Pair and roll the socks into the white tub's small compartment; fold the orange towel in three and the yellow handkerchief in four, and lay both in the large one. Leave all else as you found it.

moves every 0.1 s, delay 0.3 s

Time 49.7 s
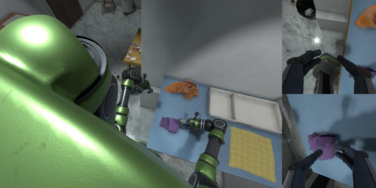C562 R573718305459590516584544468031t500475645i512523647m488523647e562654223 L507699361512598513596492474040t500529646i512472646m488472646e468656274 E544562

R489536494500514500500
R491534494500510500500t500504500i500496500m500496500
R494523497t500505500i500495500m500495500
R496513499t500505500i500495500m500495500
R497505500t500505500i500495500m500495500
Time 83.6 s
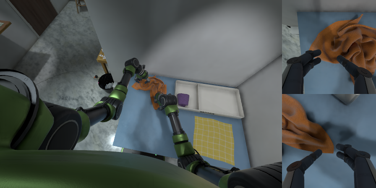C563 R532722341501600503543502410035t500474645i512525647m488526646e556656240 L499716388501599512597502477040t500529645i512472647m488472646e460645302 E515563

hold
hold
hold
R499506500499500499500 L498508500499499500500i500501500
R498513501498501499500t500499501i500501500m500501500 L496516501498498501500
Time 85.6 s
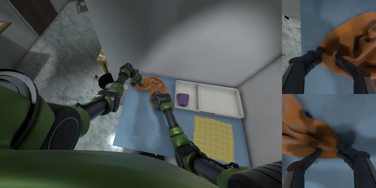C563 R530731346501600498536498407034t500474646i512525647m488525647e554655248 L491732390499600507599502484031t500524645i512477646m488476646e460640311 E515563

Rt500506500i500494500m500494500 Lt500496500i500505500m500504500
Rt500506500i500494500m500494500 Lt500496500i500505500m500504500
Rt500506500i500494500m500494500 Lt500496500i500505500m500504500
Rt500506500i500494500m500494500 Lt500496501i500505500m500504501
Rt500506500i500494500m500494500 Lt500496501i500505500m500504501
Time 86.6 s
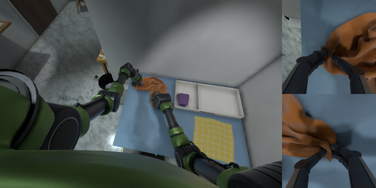C563 R530731346501600498536498407008t500487646i512512648m488512647e554655249 L491731390499600508599502484010t500514646i512490647m488485647e460640311 E515563

Rt500505498i500495498m500497498 Lt500499499i500508499m500505500
Rt500511496i500491496m500494496 Li500503499m500506500
Rt500516493i500487494m500491495 Lt500498499i500504498m500501499
Rt500517492i500486494m500489495 Lt500491497i500508497m500505498
Lt500486494i500512495m500509496
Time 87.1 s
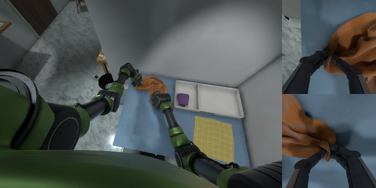C563 R530731346501600498536498407006t500487646i512511647m488508647e554655249 L491731390499600508599502484005t500513646i512493648m488489647e460640311 E515563

Rm500490496 Lt500482492i500515493m500512495
Rt500514494
hold
R500503499 L501502498
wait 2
R500503500 L501502498
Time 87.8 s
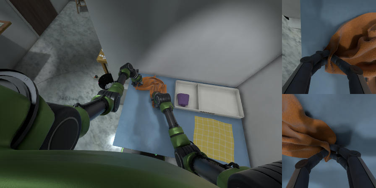C563 R530732346501600498536498407001t500490644i512510647m488507645e554655248 L491731390499600508599502484002t500512646i512493648m488492646e460640311 E515563

hold
R500502500 L502502498
hold
R500501500 L502501498
L502500498
R500500500
R500500500 L502500497
R500500500
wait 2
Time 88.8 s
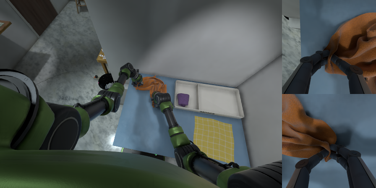C563 R529731346501600498536497407001t500491644i512510647m488507646e554654249 L491731390499600507599502484002t500512646i512493648m488492646e460641310 E515563

R501489499503499500500 L500489498501500500500
R503477500505497499500 L499477498503499499500
R505462500508495498500 L498462497505499499500
R507452500510493498500 L496451496507499499500
R508444501511491497500 L495443495509499499500
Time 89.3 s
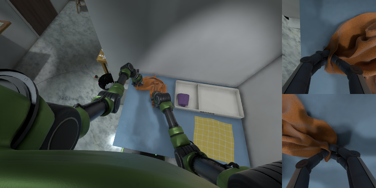C563 R529729346501600500537499407000t500492644i512508646m488507646e554655246 L492729389499600508599502485002t500512646i512493648m488492646e459642307 E515563

R510441502512489496500 L493439495510498499500
R512439504512487495500 L493439495510498499500
R514439505512485494500 L492439495510498499500
R516439507512483493500 L491440494511497499500
R517441508511482492500 L490440493511497499500
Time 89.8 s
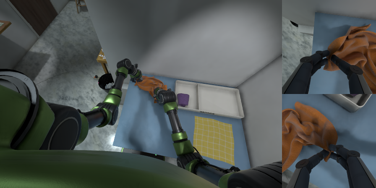C563 R533707348505599516549511413000t500491644i512508646m488507646e556656239 L489707389501598520599502487002t500512646i512493648m488492646e456649294 E515563

R518443510511481492500 L490443491511497498500
R518445511510481491500 L490445490511497498500
R519448512509481490500 L490449489510497498500
R518451513508480490500 L490452488509497498500
R519456514506480489500 L490455487508497499500
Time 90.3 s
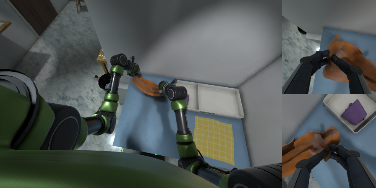C563 R540683352509594533570518431000t500491644i512508646m488507646e557656238 L486683386502594535600502491002t500512646i512493648m488492646e454652285 E515563

R518459516506480489500 L491459486508497499500
R518462518504480488500 L491462486507497498500
R518466519503480488500 L491467484506497498500
R518470520501480488500 L492471483504496498500
R516476519500481489500 L493476483503497498500
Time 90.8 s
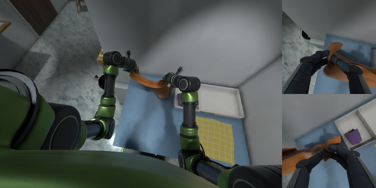C563 R547665358511589545589511455000t500491644i512508646m488507646e557655247 L482665381502589546600500495002t500512646i512493648m488492646e453654280 E515563

R511483514500486492500 L496484487
R506491507
L499496497500499500500
hold
L500499499
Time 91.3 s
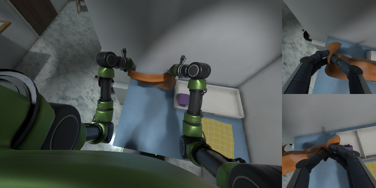C563 R553656366512586549597499477000t500492644i512508646m488507646e559652260 L479656376502586550600498499002t500512646i512493648m488492646e452655276 E515563

hold
hold
hold
R499499499
hold
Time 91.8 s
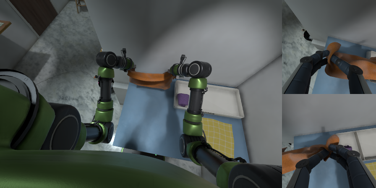C563 R553656366512586549597499477000t500492644i512508646m488507646e559652260 L479656376502587550600498500002t500512646i512493648m488492646e452654276 E515563

R499499499
hold
hold
hold
hold
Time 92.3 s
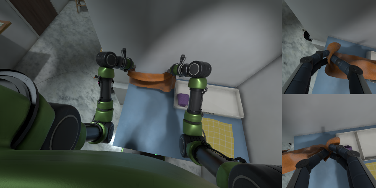C563 R553656366512586549597499477000t500492644i512508646m488507646e559652260 L479656376502587550600498500002t500512646i512493648m488492646e452654276 E515563

hold
hold
hold
hold
B498502499
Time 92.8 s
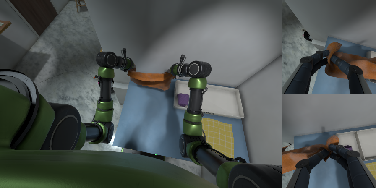C563 R553656366512586549597499477000t500492644i512508646m488507646e559652260 L479656376502587550600498500002t500512646i512493648m488492646e452654276 E515563

B490508494
B477517486
B465526479
B458532475
B456534474
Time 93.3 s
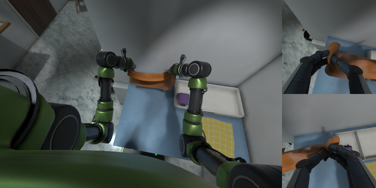C563 R552656365512587548597499477000t500492644i512508646m488507646e557651258 L478656375501587550600499500002t500512646i512493648m488492646e450654273 E515563

B459531476
B468524481
B481515488
hold
hold
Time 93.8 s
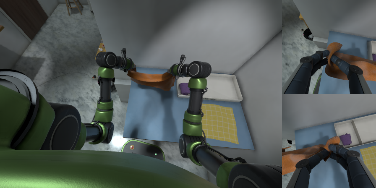C563 R554655367513586549597498477000t500492644i512508646m488507646e561652263 L480655377502586550600498500002t500512646i512493648m488492646e455655279 E515563

hold
hold
hold
hold
hold
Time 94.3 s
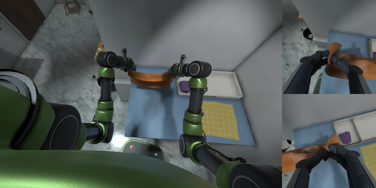C563 R552656366512587548597499477000t500492644i512508646m488507646e557651259 L479656376501587550600498500002t500512646i512493648m488492646e451654275 E515563

hold
hold
hold
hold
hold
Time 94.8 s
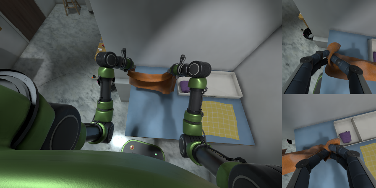C563 R553656366512586549597499477000t500492644i512508646m488507646e559652261 L479656376502587550600498500002t500512646i512493648m488492646e452654276 E515563

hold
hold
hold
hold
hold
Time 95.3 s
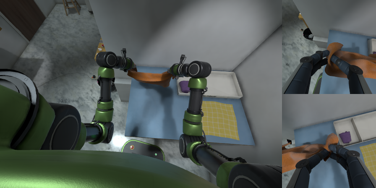C563 R553656366512586549597499477000t500492644i512508646m488507646e559652260 L479656376502587550600498500002t500512646i512493648m488492646e452655276 E515563

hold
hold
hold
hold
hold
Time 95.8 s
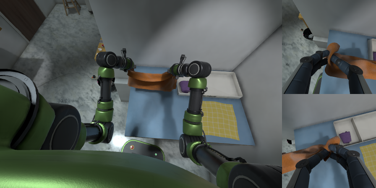C563 R553656366512586549597499477000t500492644i512508646m488507646e559652260 L479656376502587550600498500002t500512646i512493648m488492646e452655276 E515563

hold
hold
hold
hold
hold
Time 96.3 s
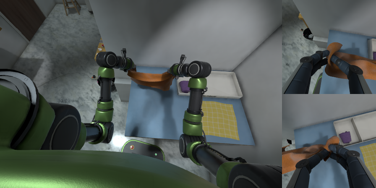C563 R553656366512586549597499477000t500492644i512508646m488507646e559652260 L479656376502587550600498500002t500512646i512493648m488492646e452655276 E515563

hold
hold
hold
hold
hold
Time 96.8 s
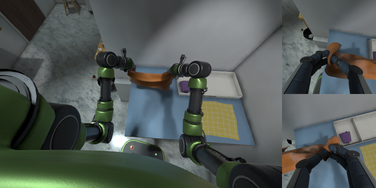C563 R553656366512586549597499477000t500492644i512508646m488507646e559652260 L479656376502587550600498500002t500512646i512493648m488492646e452655276 E515563

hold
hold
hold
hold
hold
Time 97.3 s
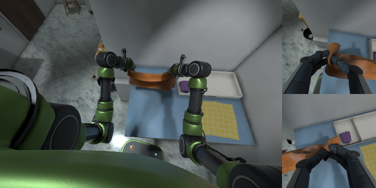C563 R553656366512586549597499477000t500492644i512508646m488507646e559652260 L479656376502587550600498500002t500512646i512493648m488492646e452655276 E515563

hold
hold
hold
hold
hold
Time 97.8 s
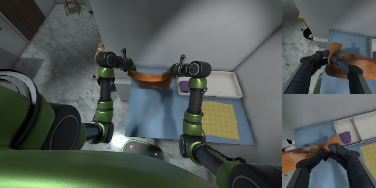C563 R553656366512586549597499477000t500492644i512508646m488507646e559652260 L479656376502587550600498500002t500512646i512493648m488492646e452655276 E515563

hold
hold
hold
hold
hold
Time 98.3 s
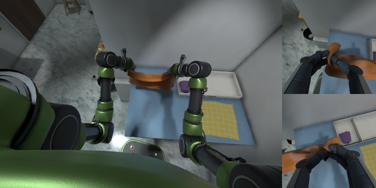C563 R553656366512586549597499477000t500492644i512508646m488507646e559652260 L479656376502587550600498500002t500512646i512493648m488492646e452655276 E515563

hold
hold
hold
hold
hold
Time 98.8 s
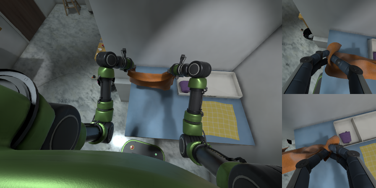C563 R553656366512586549597499477000t500492644i512508646m488507646e559652260 L479656376502587550600498500002t500512646i512493648m488492646e452655276 E515563

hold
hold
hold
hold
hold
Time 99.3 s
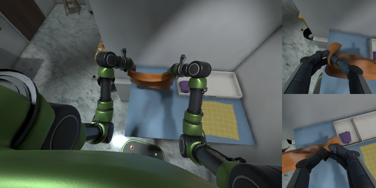C563 R553656366512586549597499477000t500492644i512508646m488507646e559652260 L479656376502587550600498500002t500512646i512493648m488492646e452655276 E515563

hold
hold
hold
R511501499500499500500 L506501497500499500500
R522503498 L513503495
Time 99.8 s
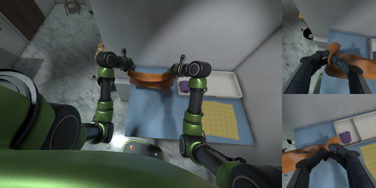C563 R553656366512586549597499477000t500492644i512508646m488507646e559652260 L479656376502587550600498500002t500512646i512493648m488492646e452655276 E515563

R531504498500498500500 L518504493500498500500
R534505497500498500500 L520504493500498500500
R534505498500497500500 L521504492500498500500
R534505498500497500500 L520505492500498500500
R533504498 L520505493501498500500
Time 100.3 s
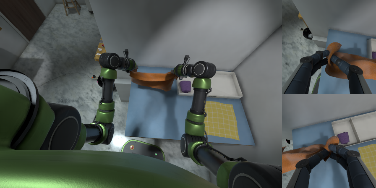C563 R561657366511586549598499479000t500492644i512508646m488507646e561652260 L484657375501587550600498502002t500512646i512493648m488492646e453655274 E515563

R533504498500498500500 L519505493501498500500
R531504498500498500500 L518504493501498499500
R529504498500498500500 L517504493500498499500
R526504498500498500500 L515504493500498499500
R523503499 L513503494500498500500
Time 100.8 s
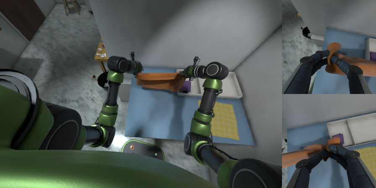C563 R574659366509587549598499483000t500492644i512508646m488507646e565651261 L492659372499586550600498505002t500512646i512493648m488492646e454655272 E515563

R516501499 L509502496
hold
hold
hold
L498499499
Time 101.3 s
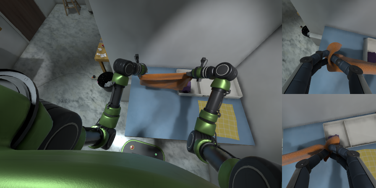C563 R583661365508587549599500485000t500491644i512507646m488507646e568650262 L497661371498586550600498507002t500512646i512493648m488493646e454655271 E515563

hold
hold
hold
hold
hold
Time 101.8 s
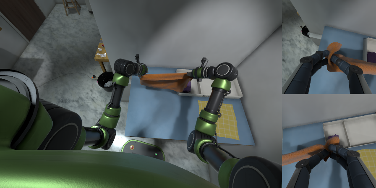C563 R583661365508587549599499485000t500491644i512507646m488507646e568650262 L497661371498586550600498507002t500512646i512493648m488493646e454655271 E515563

hold
hold
hold
hold
R500517496497500500500 L498517496497500500500
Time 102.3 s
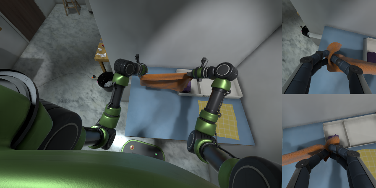C563 R583661365508587549599499485000t500491644i512507646m488507646e568650262 L497661371498586550600498507002t500512646i512493648m488493646e454655271 E515563

R499536492494500500500 L498535493493500500500
R499551487491500500500 L497550488490500501500
R498554483489500501500 L497554484489500501500
R498554479489500501500 L497554479489500501500
R498553475489501501500 L497553475489500501500
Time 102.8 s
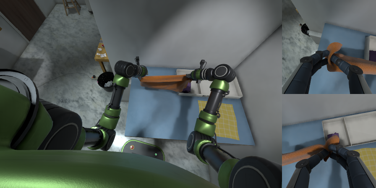C563 R583669364508589545599499485000t500491644i512507646m488507646e568651260 L497669369498589545600498507002t500512646i512493648m488493646e453655268 E515563

R498552472489501500500 L497552472490500501500
R498550469489501500500 L497550469490500501500
R498547466490500500500 L496548466490500501500
R497545464490500501500 L496546464490500500500
R498543462491500501500 L496545461490500500500
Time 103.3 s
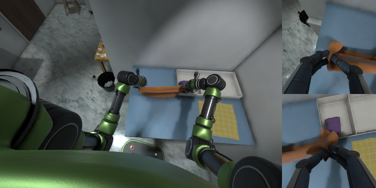C563 R582691354507595530599497485000t500491644i512507646m488507646e565653254 L497691359497595531600501508002t500512646i512493648m488493646e451656261 E515563

R498542459491501501500 L496543459490500500500
R498540457491501500500 L496541457491500501500
R497538455491500500500 L495539454491500501500
R497535454491500500500 L495536453492500501500
R497533452492500501500 L494534451492500500500
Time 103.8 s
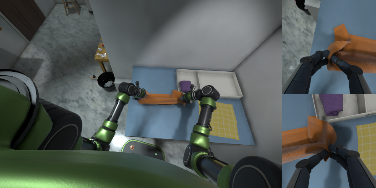C563 R581709338506598518599496485000t500491644i512507646m488507646e563655246 L496709344496598518600502508002t500512646i512493648m488493646e447656252 E515563

R497530451493500501500 L494532450492500500500
R497528449493500500500 L494529448493500500500
R497525449494500500500 L495526448493500501500
R497521449494501500500 L494522448494500501500
R497517454 L495518452495500500500
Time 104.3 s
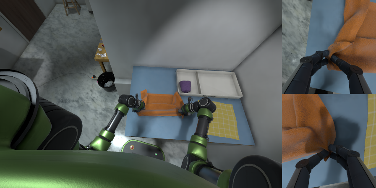C563 R580723319505600507599496485000t500491644i512507646m488507646e558656235 L494723325496600507600504507002t500512646i512493648m488493646e442654242 E515563

R499512460496500500500t500512495m500490496 L495514459496499500500t500484493
R501507473t500504497i500498498m500498498 L494509472t500492496i500506496m500501499
R504503485t500489500i500512500m500512500 L493504484t500508499i500489499m500487501
R506501495t500479501i500520500m500521500 L493501494t500518500i500479499m500479501
R507500499t500479501i500523501m500522501 L493500498t500519500i500477499m500478501
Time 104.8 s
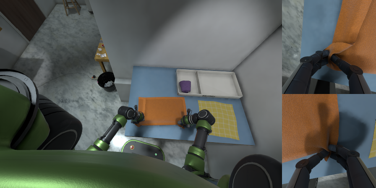C563 R580730302505600500599495485000t500491644i512507646m488507646e553656225 L493730307495600501600505508003t500512646i512493648m488493646e434651234 E515563

R506499500t500485501i500515501 L494499500t500514500m500486500
R506499499t500494500i500507500 L494499500t500505500i500493500
R505499499m500502500 L494499500i500498500m500498500
R506499499 L494499500
R506499499t500501500 L494499500
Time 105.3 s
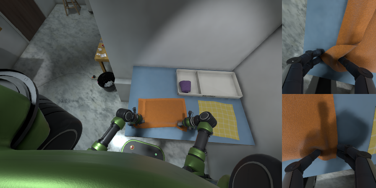C563 R582730300505600500599495485045t500468645i512530647m488530646e553656225 L490730306495600500600505508045t500532645i512470646m488470646e434650232 E515563

R506499499 L494499500
R506499499 L493499500
R505497499 L494497500
R504487499 L495487500
R501476499 L498477500501503500500
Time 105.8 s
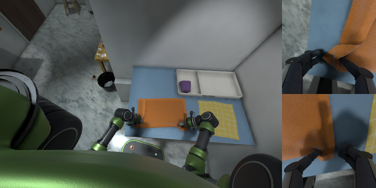C563 R585730300505600500599495485045t500468645i512531646m488530646e553656226 L488730306495600500600505508046t500532646i512469647m488469647e435650230 E515563

R494473500 L501475504504514499500
R487476501m500501500 L504480510509527497500
R479481501500499501500t500499500 L507486517512538497500
R474484502i500501500 L510489521513542497500t500501500i500499500m500499500
R469486502 L512491524513544499500
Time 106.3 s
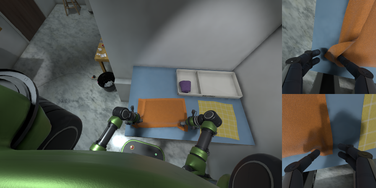C563 R584723300506600500599494485045t500468645i512531646m488530646e553656225 L487723307496600505600504496046t500532646i512469647m488469647e436649229 E515563

R466488503500499501500 L514493526513544500500
R462490503 L515494528513544502500
R460491503500499501500 L515495530514544504500
R457492503 L516496532514544506500
R455493503500498501500 L517497533513543507500
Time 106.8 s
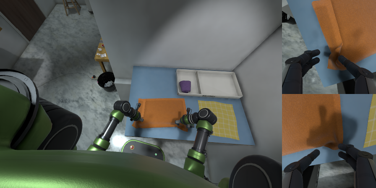C563 R572717301505600500599495487047t500468645i512531646m488531646e552655220 L492720317506597523580509440047t500533646i512469647m488469647e440653237 E515563

R454494503 L518497534512543509500
R453495503501498501500t500499500i500501500m500501500 L518498535512543510500i500499500m500499500
R452497503 L518498535511543512500
R451498503501499501500 L519499535510543513500
R451499503 L519499535509543514500
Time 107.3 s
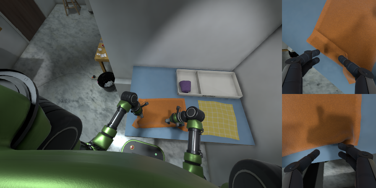C563 R553715302504600499599495489047t500467645i512532646m488531646e555654216 L499718332514593534529529409047t500533646i512469647m488468647e446656252 E515563

R452500503500499501500m500501500 L518500534508543515500t500501500i500499500
R453502504500499502500 L518500533506543515500
R455503503500498502500 L517500531505543516500
R458503503 L516500529503542516500
R461504502 L515500527501542517500
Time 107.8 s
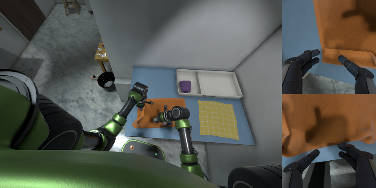C563 R534714304504600500599496490048t500467645i512532646m488532646e559655217 L506719346518592536466540415049t500533646i512468647m488468647e456655269 E515563

R464504502500499501500 L513500524498542517500
R468505502t500499500i500501500 L512500521496543517500m500499500
R473506502500499501500 L510500518493542516500
R478507501501499501500 L508500514490542516500
R484508501501499501500 L506500510486541515500
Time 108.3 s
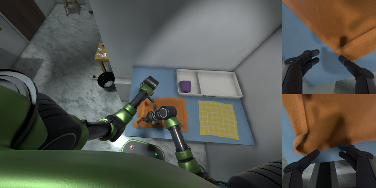C563 R518716305503600500600497492049t500467645i512532646m488533646e561655222 L512719357515596525416526452049t500534646i512467647m488468647e467652283 E515563

R489507500 L504499506485539514500
R494505500500499501500 L502499503488527510500
L501499500493515505500
R499501499 L500499499
hold
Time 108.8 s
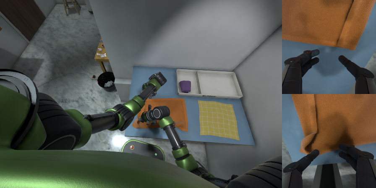C563 R511719306502600500600498493050t500466645i512533646m488533646e560656224 L514720361503600502400503502049t500534646i512467647m488467647e477645293 E515563

hold
hold
R523499501 L499497494501500500500
R545499505 L499496488
R563499511 L498495481501500499500
